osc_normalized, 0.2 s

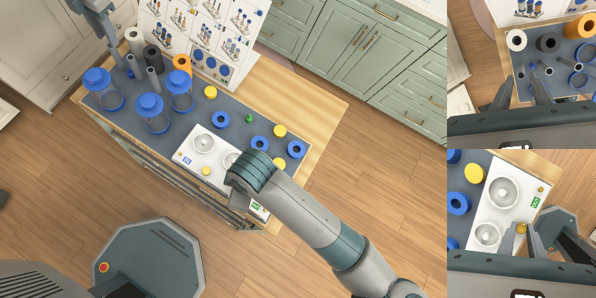R 481 -146 64, 0 0 -100, -96 -29 0, 25. L 626 407 161, 0 0 -100, 0 -100 0, 40. Base. Camera 350 -139 785, 28 13 -95, 55 -83 5

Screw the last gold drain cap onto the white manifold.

[0.000, 0.000, 0.000, 0.000, 0.000, 0.000, 1.00, 0.000, 0.000, 0.000, 0.000, 0.000, 0.000, 0.37, 0.000, 0.000, 0.000]
